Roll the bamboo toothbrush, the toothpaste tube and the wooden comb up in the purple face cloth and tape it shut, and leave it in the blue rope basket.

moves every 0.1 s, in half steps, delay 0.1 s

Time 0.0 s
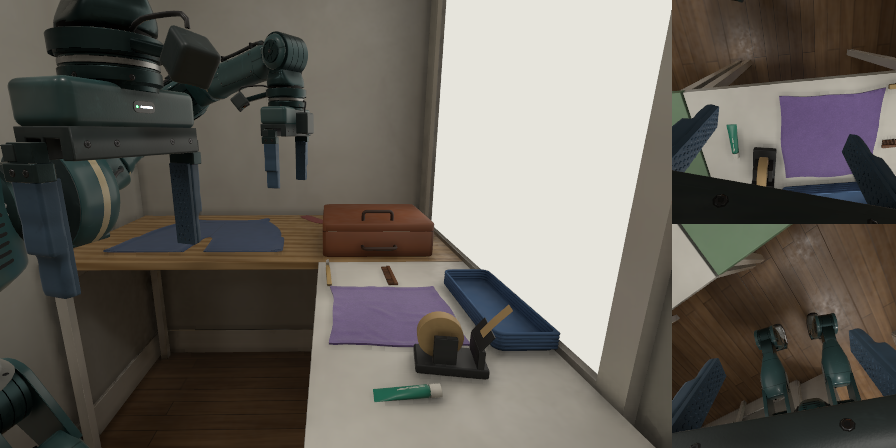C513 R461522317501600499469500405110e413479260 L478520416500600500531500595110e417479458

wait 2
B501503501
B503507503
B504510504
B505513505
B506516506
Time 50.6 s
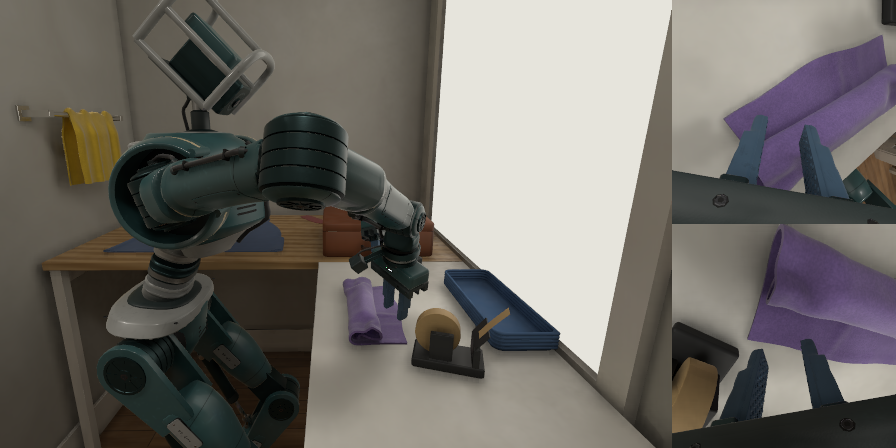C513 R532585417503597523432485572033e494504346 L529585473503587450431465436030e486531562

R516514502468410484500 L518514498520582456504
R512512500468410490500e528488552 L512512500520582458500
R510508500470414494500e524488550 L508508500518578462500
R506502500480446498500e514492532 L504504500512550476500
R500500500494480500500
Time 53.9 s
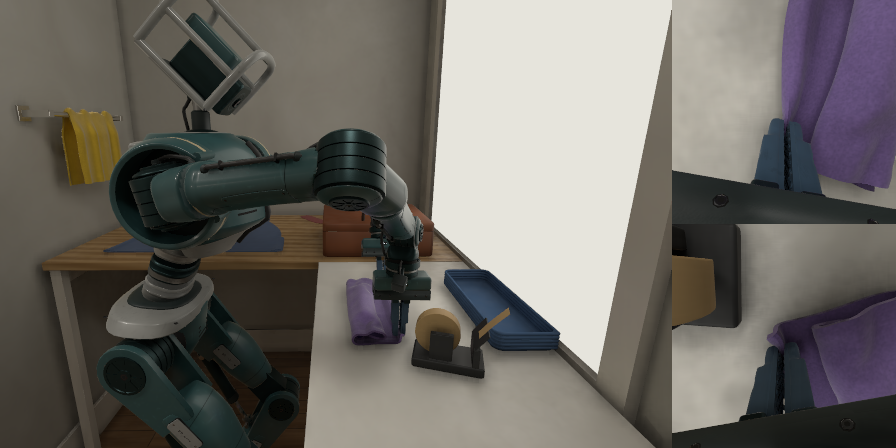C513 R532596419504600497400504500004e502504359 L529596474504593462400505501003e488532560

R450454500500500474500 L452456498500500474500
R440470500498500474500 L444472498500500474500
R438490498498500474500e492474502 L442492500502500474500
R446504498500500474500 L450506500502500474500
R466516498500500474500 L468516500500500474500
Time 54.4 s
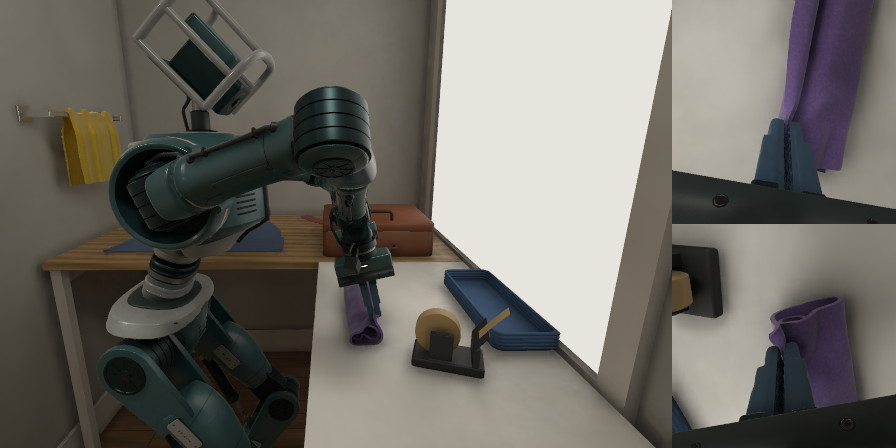C513 R518588419529596496404529500003e498496357 L515588474526589463404529500003e480531567

R486520500500500474500 L486520500500500474500
R496514502500500484500
L500506500500500494500
hold
R502500498500500498500
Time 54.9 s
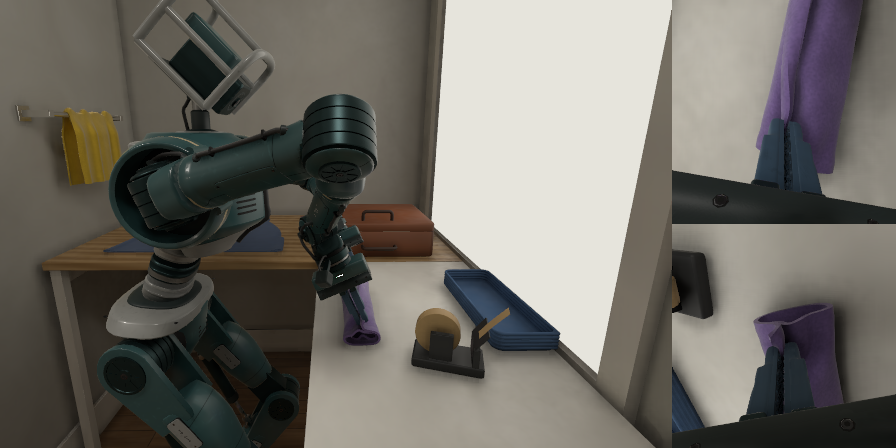C513 R514591419542591497409542500003e501499359 L513591474539584462409542500003e478535568

hold
hold
R500500500
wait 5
R500500500500500500519 L500500500502500498519
hold
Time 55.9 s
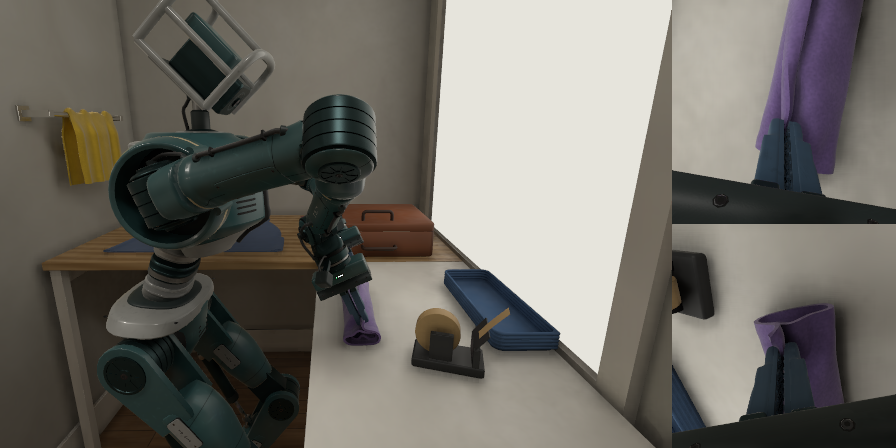C513 R514591419542591497409542500007e500499359 L513591474539584463409542500005e478535568

L500500500500500500500
hold
hold
hold
R494500500500500506500 L494500500500500506500
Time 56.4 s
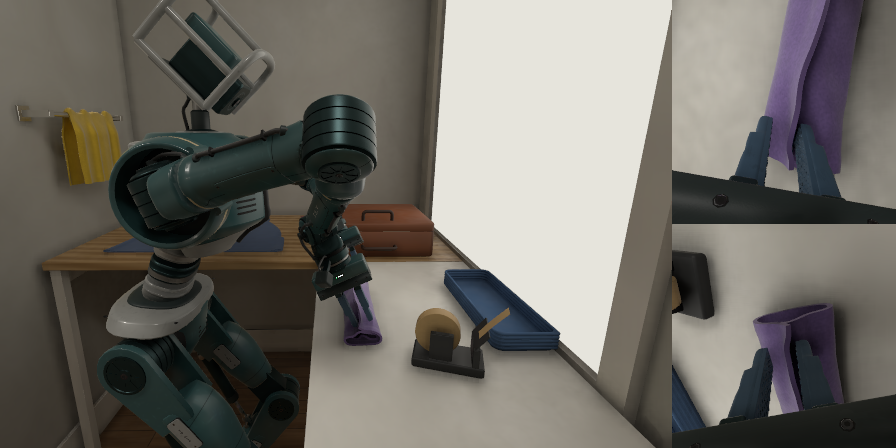C513 R514591419542591497409542500022e500499359 L513591474539584463409542500022e478535568

R482498500502500520500 L482498500498500520500
R474496500504500532504 L474496500496502532504
R470496500504498536500e484486482 L470496500494502536500
R472492500504498530500e486486486 L474490500494500528500e500480504
R482480498 L484478502496500516500e498478504
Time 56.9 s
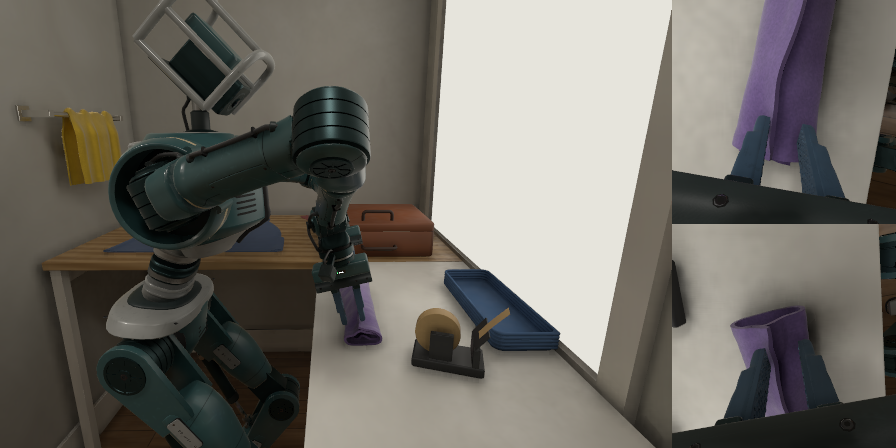C513 R508590419519598499402519500026e497496355 L507590474518590460402520500026e478531569

R490470496 L490470504
R492468494500500502500 L492468506
R500462494 L498466502
R512446494500502500500 L508462492496500502500
R528438492504520502500 L520468480488500510493
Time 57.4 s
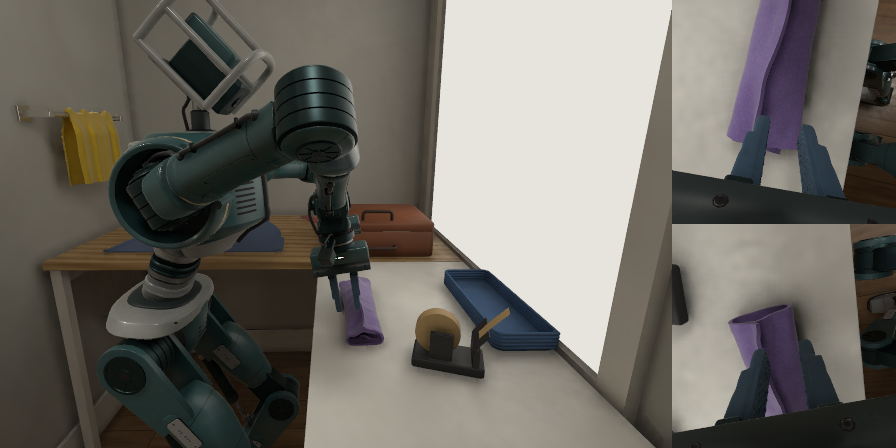C513 R508580417517599500402517500026e493491351 L506581475515590458401517500026e477527570

R544442486510556506500 L532478470474500520500
R558454480512584508500e480488482 L536488466464500528489
R564466476512596508500e486490490 L534494468460498532500
R566472474512596508500e492496494 L528498474460498532490
R568476472512596510500e496498496 L522500480460500532500
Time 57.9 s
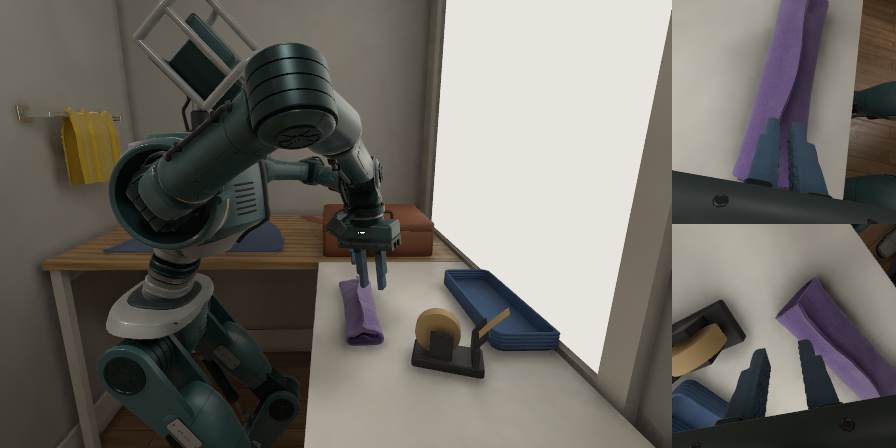C513 R522568412511599501425508565026e488488347 L513578467495575434400491498000e479532568

R568476472510596510500 L516498488468500524500
R568478472508596510500 L508498496482498512500
R568478472506596510500
R568478472504596510500
R568476472502596510500e514490526
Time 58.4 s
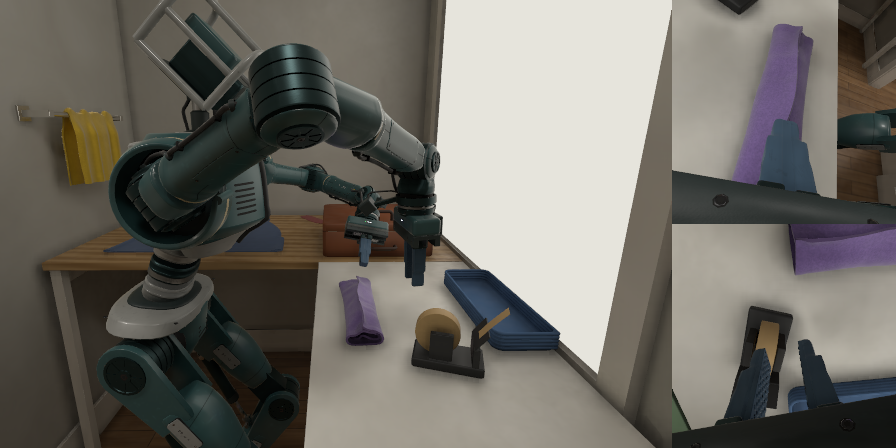C513 R538563405504600502494498600026e489488348 L515578465487563423402480500000e478536568

R568476472502596510500e518496528
R570476472500596510500e524512526
R568478470498596512500
R568478470498596512500
R568478472496596510500
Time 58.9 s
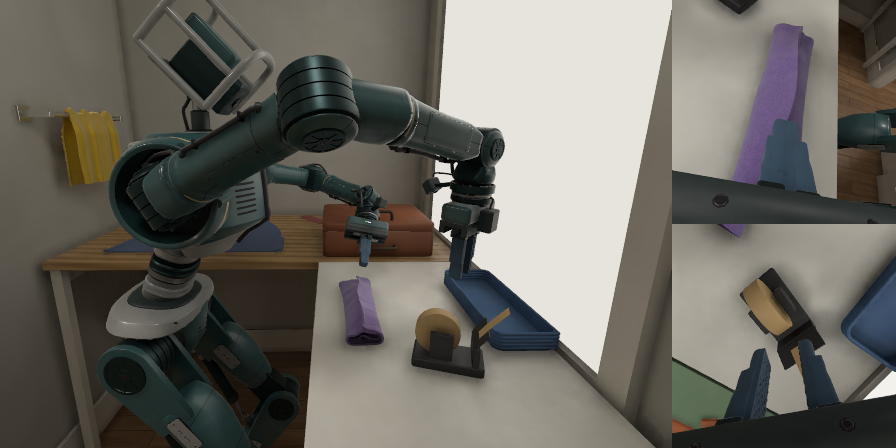C513 R558556397495600504579502562026e496490357 L515578465487563423402480500000e478536568

R568484472494596510500e538530550
R568494472492594512500
R558512474492590512500
R538532484492584510500
R520544492492568508500
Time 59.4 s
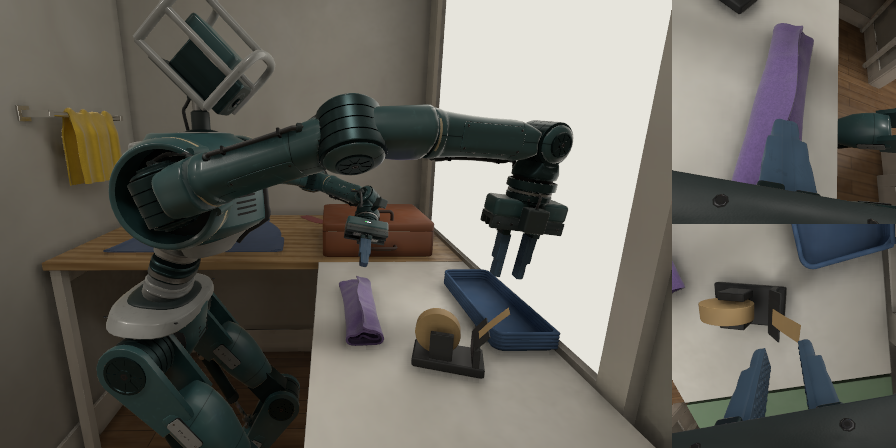C513 R572556390488599505598513483026e506500372 L515578465487563423402480500000e478536568

R508540496494536504500
R502526500
R498512500
hold
hold
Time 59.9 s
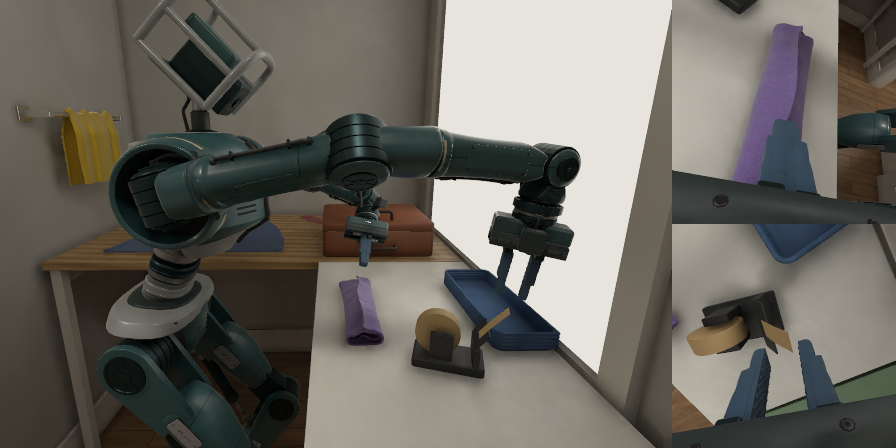C513 R573563390487599504593514467026e507503373 L515578465487563423402480500000e478536568

hold
R498508500
R496516500
R494526502
R494532502
R494532502
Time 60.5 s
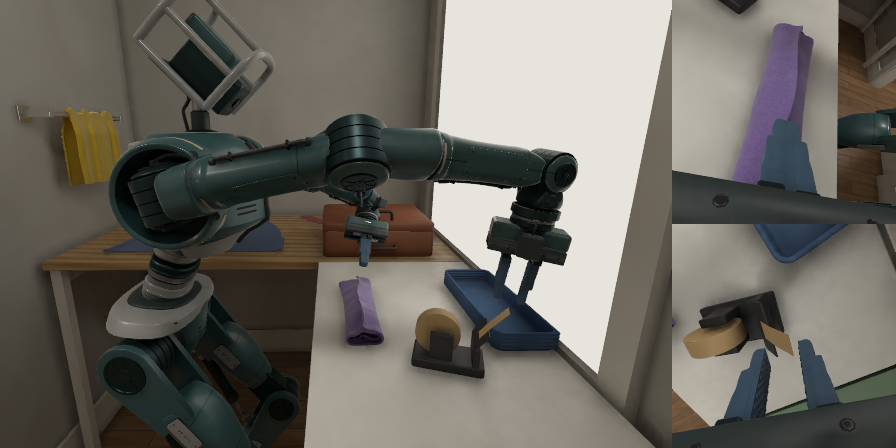C513 R572566390487599504594514467026e507504371 L515578465487563423402480500000e478536568

R496528500
R496520500
R496514500500500500495
R494506502
R492500504500500500493
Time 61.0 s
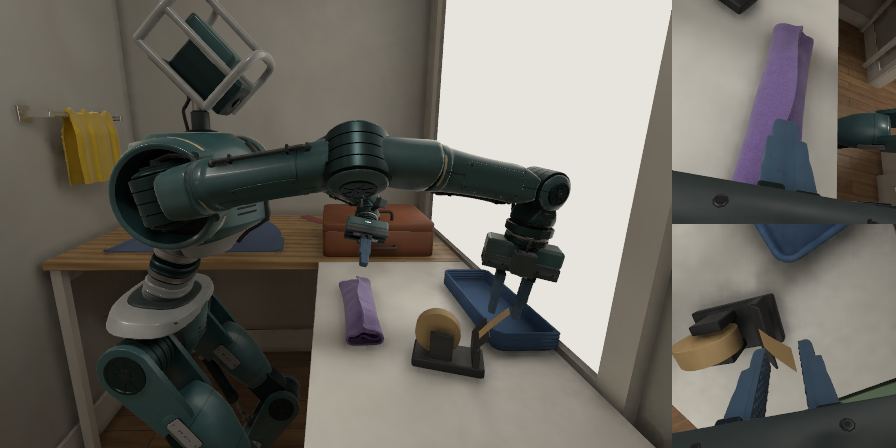C513 R571572390487599504594514468025e506506370 L515578465487563423402480500000e478536568

R490496504
R492494504500500500493
R494494502
R498494500502500500496
R502496500
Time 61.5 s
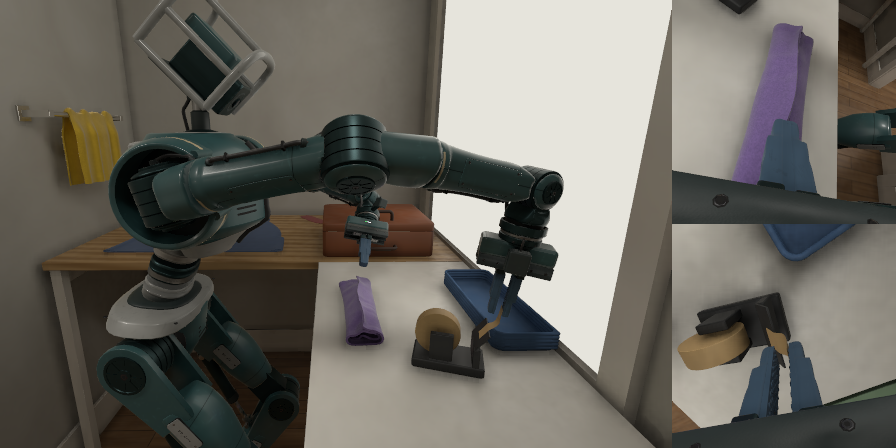C513 R569571391487599504594513467006e505504368 L515578465487563423402480500000e478536568

R504498498
hold
R502500500
hold
R500500500500500500495
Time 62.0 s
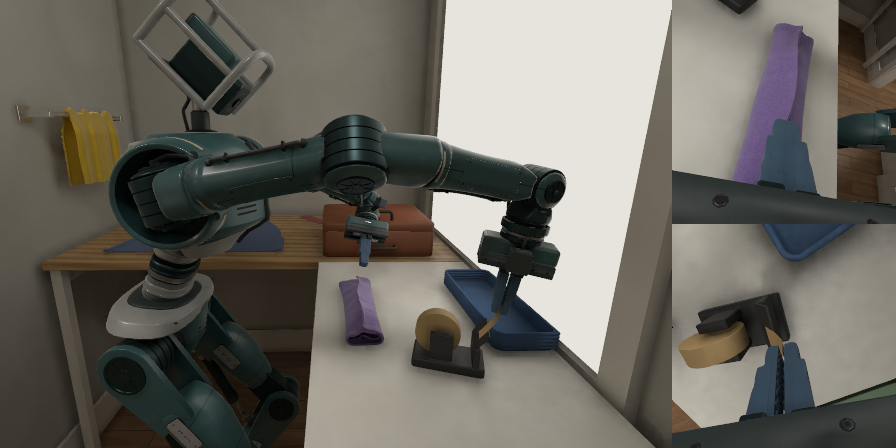C513 R570571391487599505594514468003e506504368 L515578465487563423402480500000e478536568

R500500500
hold
hold
hold
hold
R494500502496500494500e490496478
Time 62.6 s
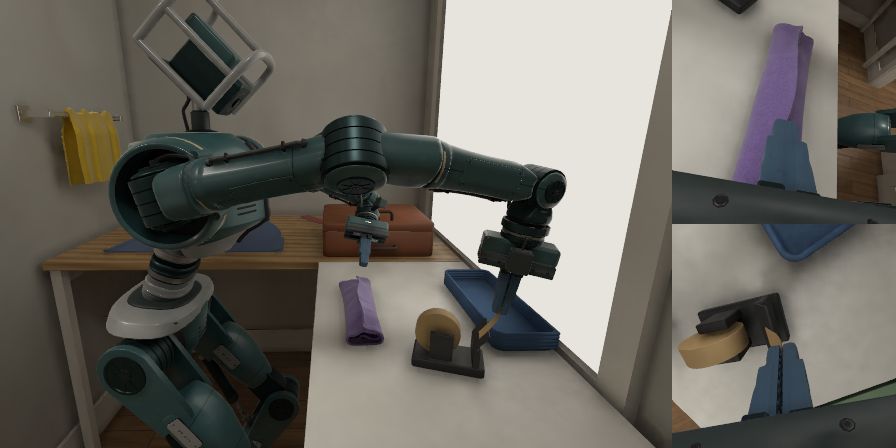C513 R570571391487599505594514468001e506504368 L515578465487563423402480500000e478536568

R486498504494500486500e482486458
R484496504494502480500e476476452
R484496506494502480500
R484500506494500482500
R484502506494500482500
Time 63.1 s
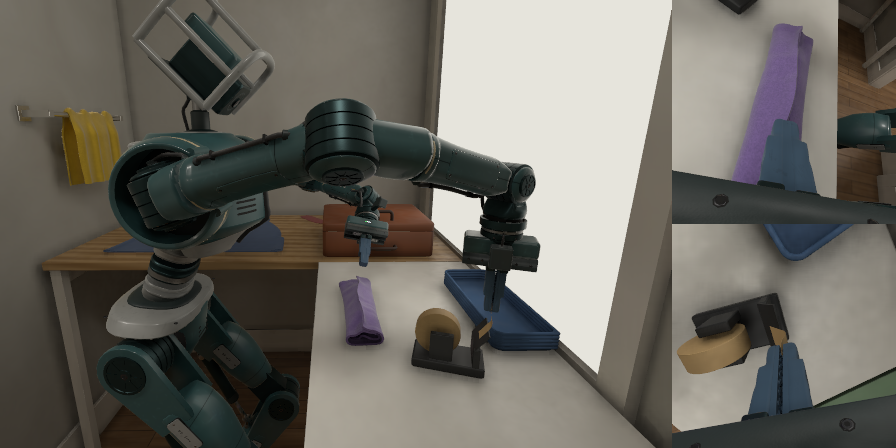C513 R566570392502600499594497467001e500499358 L515578465487563423402480500000e478536568

R484504506494500482500
R484504506494500482500
R484504504494500482500
R484504504494500482500e484488482
R484502504492500482500e486498480
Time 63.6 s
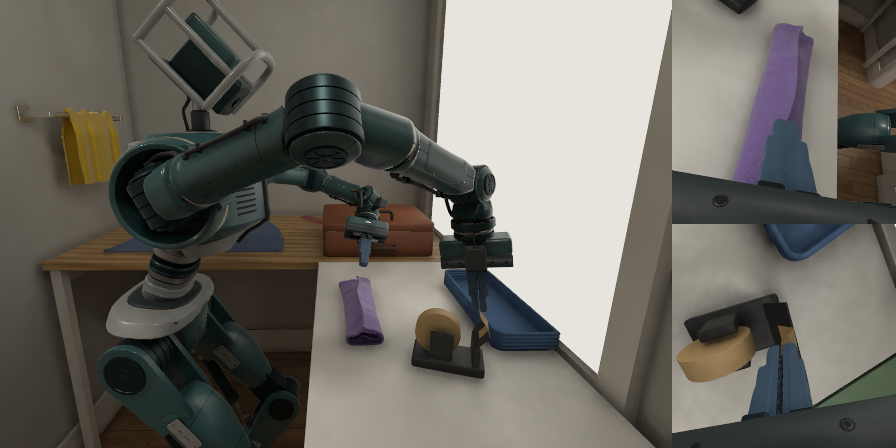C513 R562571394517598494593482467001e496494354 L515578465487563423402480500000e478536568

R484500506492500482500e488496484
R484498506494500482500e488494486
R484498504496500484500e490496486
R484500504496500492500e494504488
R486498506e496506490
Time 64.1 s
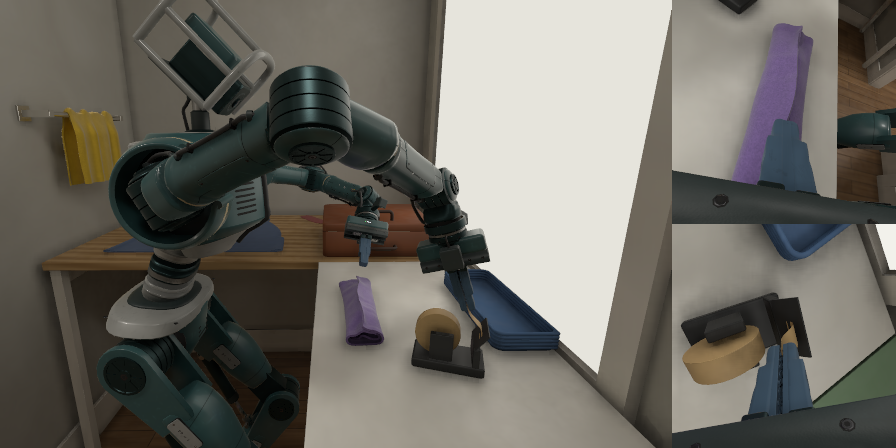C513 R558571395532594489589466469001e493493349 L515578465487563423402480500000e478536568

R488494504500500500500
R490488504
R490484502
R492484502
R494490502
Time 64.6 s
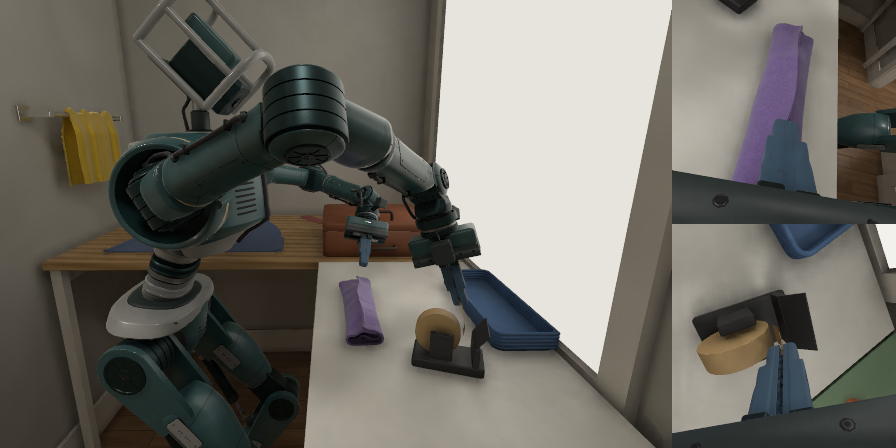C513 R555568396532594489589466469001e491493348 L515578465487563423402480500000e478536568

hold
hold
hold
R502484500
R500468500
R498460502
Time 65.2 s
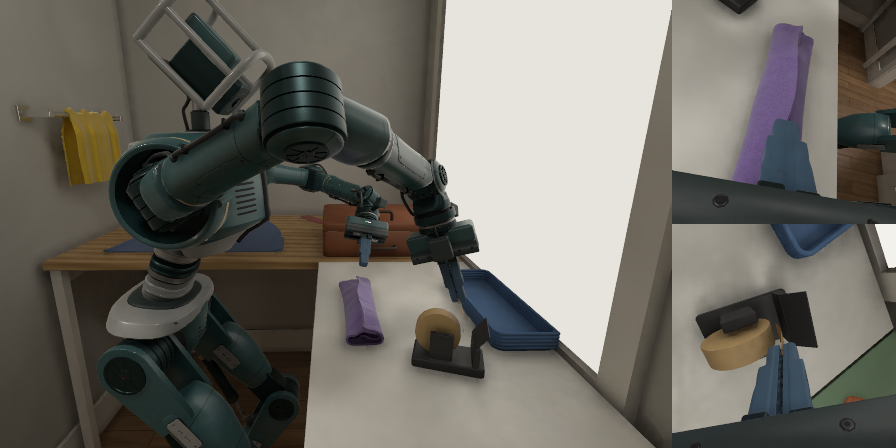C513 R555566396532594489589466469001e490491348 L515578465487563423402480500000e478536568

R496462504498496500500
R494466510492478502500
R490468516488460506500
R484474522484448506500
R482480526484446506500
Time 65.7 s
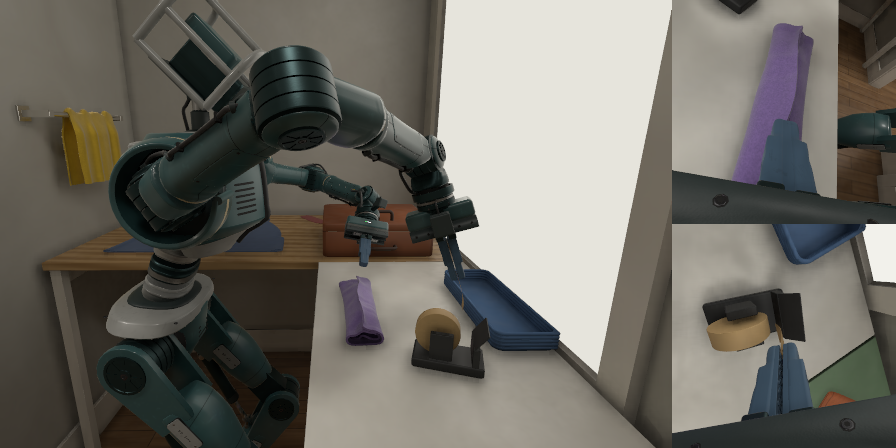C513 R553556399532594489594467488001e489488348 L515578465487563423402480500000e478536568

R480488530484446506500e502486514
R478492532484448506500
R478496532484446506500
R478500530484446506500
R478504532486446508500
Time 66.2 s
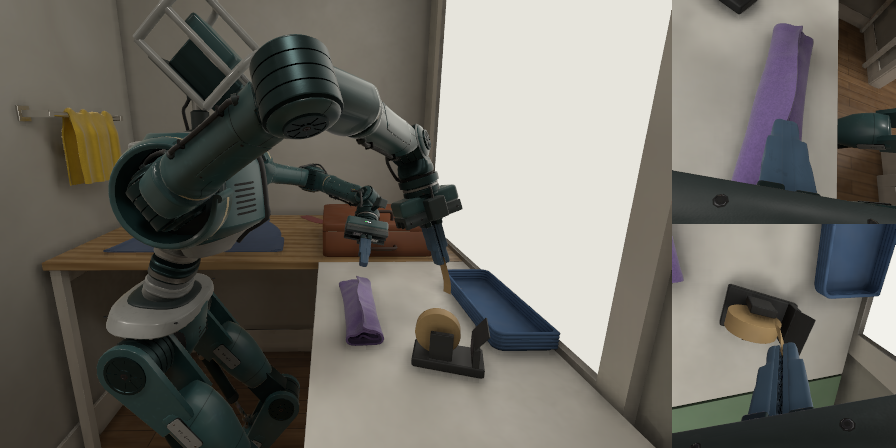C513 R547554407532594491588474539001e490486351 L515578465487563423402480500000e478536568

R478504532486446506500
R478502532486446506500
R476502532484446504500
R478504532484448504500e506492518
R478504532486448506500e506492518
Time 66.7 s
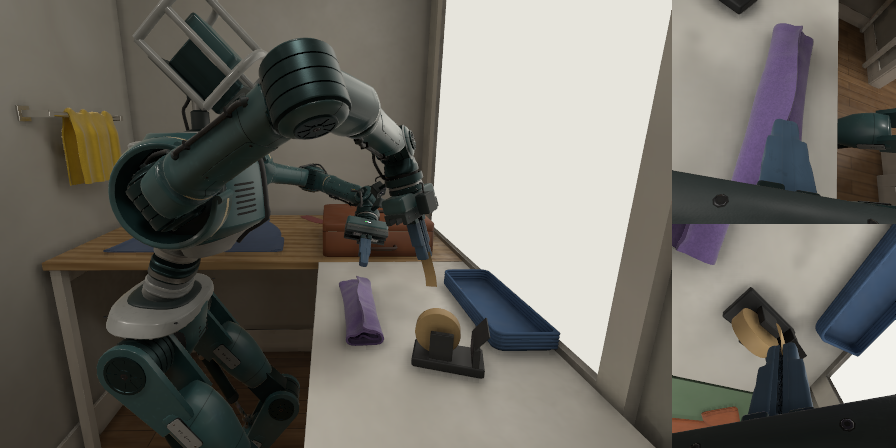C513 R541555415530595493560487579001e492485355 L515578465487563423402480500000e478536568

R478502532486446506500
R478502532486446504500
R478504532486446504500
R478504532486446504500
R476504532486446504500
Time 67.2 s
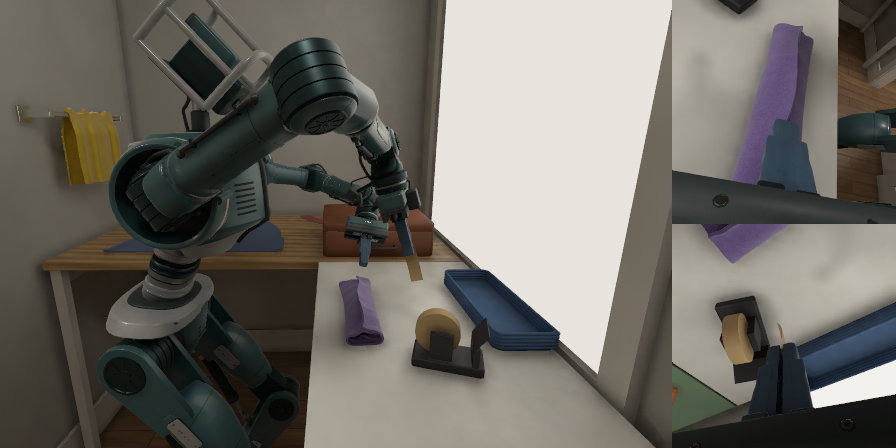C513 R536555424529595494516501599001e494485359 L515578465487563423402480500000e478536568

R478504530486446504500
R478502530486446504500
R478502532486446504500e508496522
R476504532488446504500e506494520
R478504532488446504500
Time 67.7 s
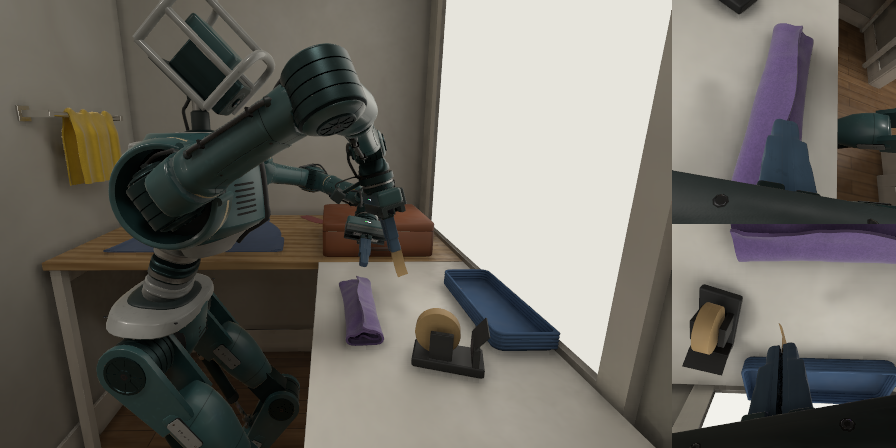C513 R530556432528596496468514594001e496484364 L515578465487563423402480500000e478536568

R478504530486446502500
R478506530486446502500
R476510530488446502500
R476512528488446504500
R476514526488446502500
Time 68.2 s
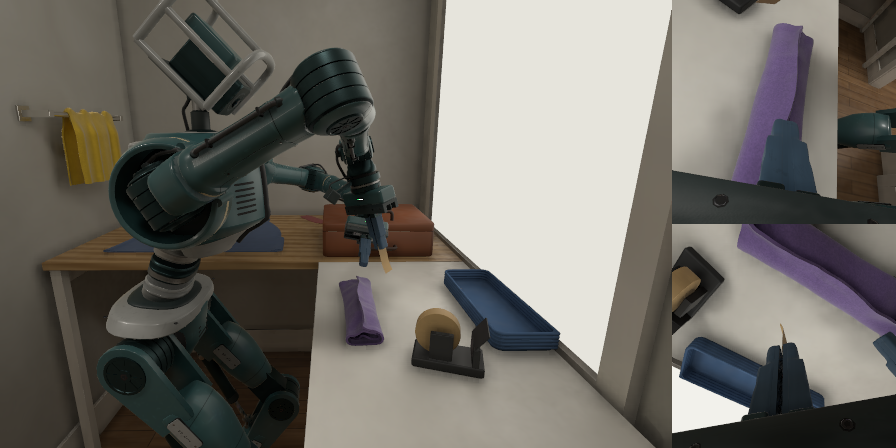C513 R524558440527596498427522565001e499486370 L515578465487563423402480500000e478536568

R476518524488446502500
R476522520488446502500
R478526514486444502500e508506516
R480528506488444502500
R484526502488450502500
